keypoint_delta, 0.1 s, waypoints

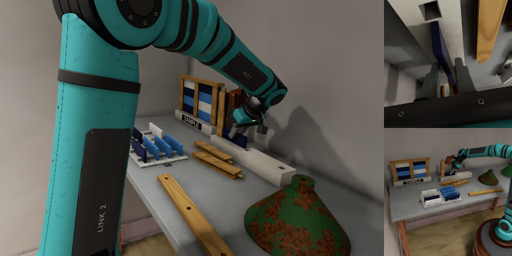R 171 292 880, -29 82 49, -87 -1 -50, 24. Base. Camera 371, 1 30 95, 100 -5 0

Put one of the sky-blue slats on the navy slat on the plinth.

R497480498502499501502500501 B500500500
